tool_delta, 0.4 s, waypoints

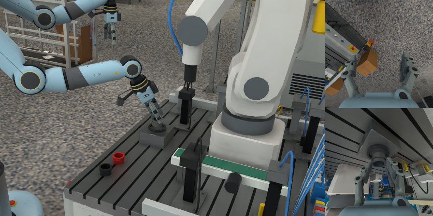R 14 566 1146, 46 88 12, -24 -1 97, 39. L -230 418 1658, 0 100 0, -37 0 93, 104. Camera 661, 2 42 91, 100 -5 0

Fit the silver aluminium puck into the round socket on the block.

R505498507500500500489 L500500500
